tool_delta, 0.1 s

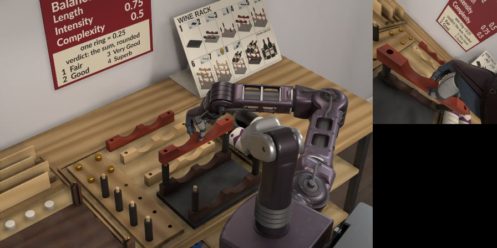R 24 1029 1293, 2 100 -3, -59 4 80, 17, tips 12 25 104, 19 54 105, 5 56 104, -9 36 47, -18 35 43. Base. Camera 1209, 0 61 79, 100 1 0

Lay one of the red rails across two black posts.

R500500504500500500485t503517495i499487496m500495498r500499500l500500500
